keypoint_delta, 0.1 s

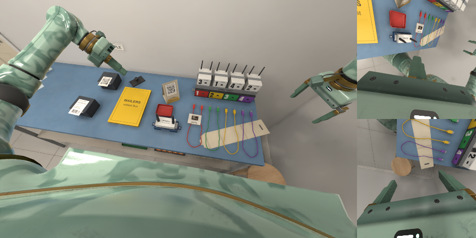R 480 399 276, 0 100 0, -24 0 97, 110. L -231 370 435, 62 77 -15, 75 -64 -18, 0. Base. Camera 1553, 0 87 49, 100 0 0

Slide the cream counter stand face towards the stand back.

R500520500 L500521500500499501500499501 B500500500
